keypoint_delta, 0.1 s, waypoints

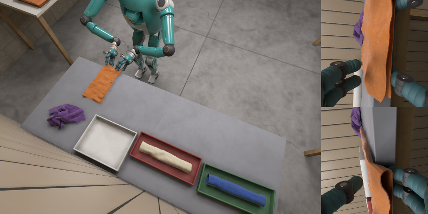R -405 1111 878, -22 13 -97, 8 99 12, 31, tips 0 -24 145, 12 24 146, -12 25 146. L -312 1114 835, -60 14 -79, 6 99 13, 31, tips 0 23 145, 12 -25 146, -12 -25 146. Base. Camera 1116, 2 91 42, 100 -2 0

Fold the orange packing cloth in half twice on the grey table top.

R499499500502506500502498500t500498500i500501500m500501500 L500501499499505501498496500t500500501i500500500m500498500 B501500500
